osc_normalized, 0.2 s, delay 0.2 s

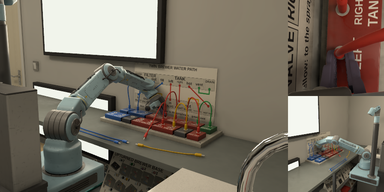R 752 -43 64, 11 -62 -78, -98 -18 0, 12. Base. Camera -575 -856 474, 79 58 -19, 59 -81 2

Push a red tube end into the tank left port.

[0.000, 0.000, 0.000, 0.000, 0.000, 0.000, 0.18, 0.000, 0.000, 0.000]
